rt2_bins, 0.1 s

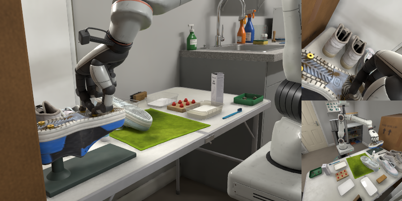R 451 401 857, 4 -1 -100, 100 -7 4, 1, tips 24 49 155, 27 80 157, 9 62 96, -14 59 85, -30 58 77. Base. Camera -164 844 1072, 66 -71 -24, -73 -68 -3

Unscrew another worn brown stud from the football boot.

0 128 128 128 128 128 128 255 128 130 127 129 126 127 128 128 128 128 128 127 128 128 128 128 128 128
